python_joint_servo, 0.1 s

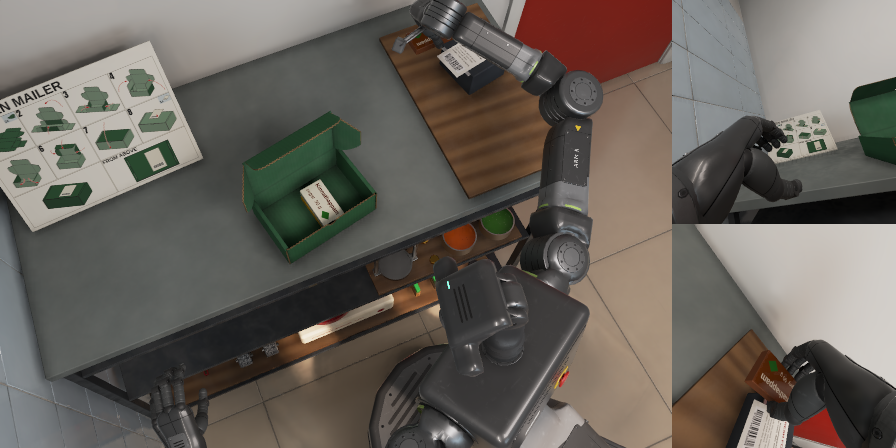R joints 124 65 -94 77 60 -87 27, 564 -562 1007, -15 -31 -94, 90 -44 0, 49, tips 16 13 125, 21 78 125, 3 78 126, -13 73 121, -27 74 109. L joints 71 103 -74 114 41 30 67, 475 360 989, 59 -65 -49, -59 8 -81, 60, tips 15 -10 125, 21 -84 125, 4 -84 125, -12 -85 121, -28 -87 109. Torso joints 169. Base. Camera 87 348 2191, 28 -31 -91, -80 -61 -4
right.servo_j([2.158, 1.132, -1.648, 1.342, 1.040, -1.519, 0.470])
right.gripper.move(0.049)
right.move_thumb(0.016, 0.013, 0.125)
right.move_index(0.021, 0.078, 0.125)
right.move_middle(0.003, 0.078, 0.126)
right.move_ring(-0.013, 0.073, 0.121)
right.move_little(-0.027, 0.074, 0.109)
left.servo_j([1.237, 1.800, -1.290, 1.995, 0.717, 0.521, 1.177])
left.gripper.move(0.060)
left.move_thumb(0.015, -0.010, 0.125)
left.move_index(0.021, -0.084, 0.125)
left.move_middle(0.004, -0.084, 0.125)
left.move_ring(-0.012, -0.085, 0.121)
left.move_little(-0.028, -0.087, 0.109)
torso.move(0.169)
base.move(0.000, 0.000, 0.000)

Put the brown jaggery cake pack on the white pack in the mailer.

right.servo_j([2.190, 1.225, -1.633, 1.554, 1.109, -1.519, 0.417])
right.gripper.move(0.035)
right.move_thumb(0.015, 0.026, 0.123)
right.move_index(0.021, 0.073, 0.125)
right.move_middle(0.004, 0.072, 0.124)
right.move_ring(-0.013, 0.072, 0.121)
right.move_little(-0.027, 0.073, 0.109)
left.servo_j([1.237, 1.803, -1.287, 1.997, 0.716, 0.519, 1.180])
left.gripper.move(0.059)
